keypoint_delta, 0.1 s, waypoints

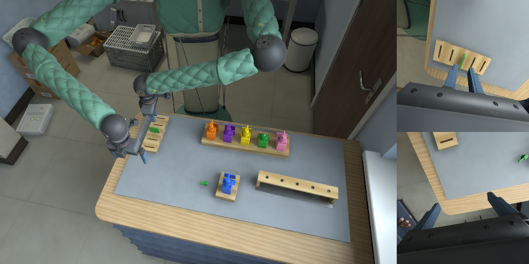R -314 930 527, 0 100 0, 97 0 -23, 110. L -261 1006 785, 1 100 0, -11 0 -99, 24. Base. Camera 1159, -4 82 57, 100 5 0

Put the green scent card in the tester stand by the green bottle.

R500501499501499500501499500 L485539502498500499500500499 B500500500
